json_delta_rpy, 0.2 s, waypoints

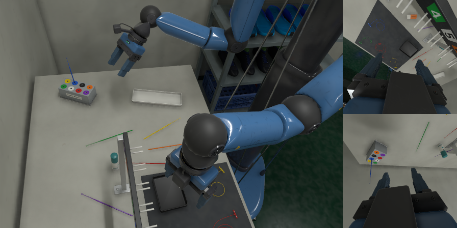R 425 -457 225, 62 -10 -78, 13 99 -2, 61. L 615 59 325, 0 0 -100, 0 -100 0, 94. Base. Camera 869 172 929, -49 -38 -78, -70 70 11

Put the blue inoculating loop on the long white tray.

{"right": {"position": {"x": 4.1, "y": -56.8, "z": -9.4}, "rotation": {"roll": -0.9, "pitch": -2.9, "yaw": -7.5}, "grip": 0.49}, "left": {"position": {"x": -0.8, "y": -0.3, "z": 0.5}}, "base": {"forward": -0.2, "left": 0.0, "turn_left": 0.0}}
